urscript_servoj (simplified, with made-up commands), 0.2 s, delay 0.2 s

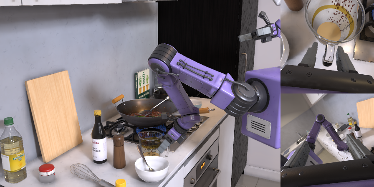R joints 155 73 54 121 25 -59 148, 365 -97 545, -5 99 -9, 95 2 -33, 94. L joints 130 40 15 133 24 68 118, 445 308 65, 49 33 -81, 54 -84 -1, 48. Torso joints 840. Camera -728 1052 700, 85 -46 -27, -48 -88 -2
right: servoj([2.7011, 1.2705, 0.9441, 2.1077, 0.4343, -1.0293, 2.5879])
right: rq_move(0)
left: servoj([2.2732, 0.6933, 0.2690, 2.3145, 0.4249, 1.1910, 2.0626])
left: rq_move(126)
set_torso([0.840])

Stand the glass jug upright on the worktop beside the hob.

right: servoj([2.7020, 1.2711, 0.9443, 2.1083, 0.4339, -1.0292, 2.5887])
left: servoj([2.4487, 0.7086, 0.2690, 2.4490, 0.5378, 1.2398, 1.9940])
